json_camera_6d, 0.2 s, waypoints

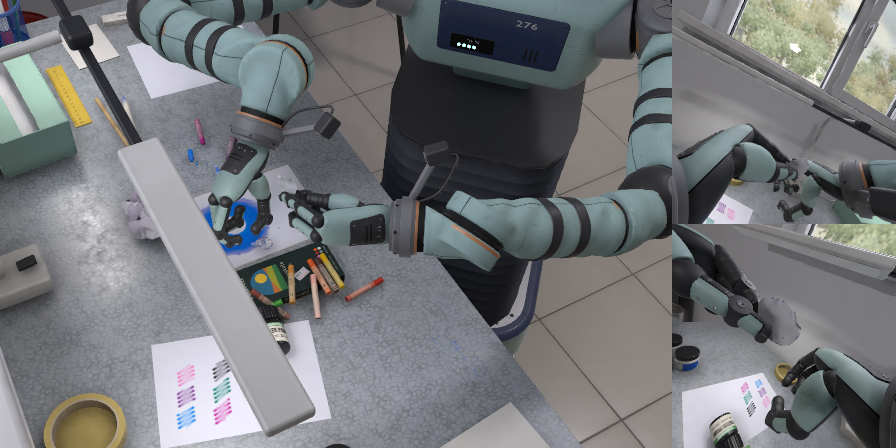R -106 19 1005, 12 87 48, -69 42 -59, 7, tips 14 25 91, 15 53 92, 6 37 62. L -48 -30 941, -72 -38 58, 70 -42 59, 0, tips 13 -37 105, 13 -46 106, 5 -38 53. Camera 963, 4 -64 -77
{"right": {"position": [-0.106, 0.019, 1.005], "rotation": [0.710, 0.263, -0.653, -0.694, 0.418, -0.586], "gripper": 0.007, "thumb": [0.014, 0.025, 0.091], "index": [0.015, 0.053, 0.092], "middle": [0.006, 0.037, 0.062]}, "left": {"position": [-0.048, -0.030, 0.941], "rotation": [-0.016, -0.825, -0.565, 0.695, -0.415, 0.587], "gripper": 0.000, "thumb": [0.013, -0.037, 0.105], "index": [0.013, -0.046, 0.106], "middle": [0.005, -0.038, 0.053]}}

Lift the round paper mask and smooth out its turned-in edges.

{"right": {"position": [-0.106, 0.019, 1.004], "rotation": [0.710, 0.263, -0.654, -0.694, 0.418, -0.586], "gripper": 0.008, "thumb": [0.015, 0.025, 0.091], "index": [0.014, 0.054, 0.092], "middle": [0.006, 0.037, 0.062]}, "left": {"position": [-0.047, 0.010, 0.956], "rotation": [-0.018, -0.827, -0.563, 0.694, -0.415, 0.588], "gripper": 0.001, "thumb": [0.017, -0.071, 0.085], "index": [0.022, -0.010, 0.084], "middle": [0.005, -0.038, 0.053]}}
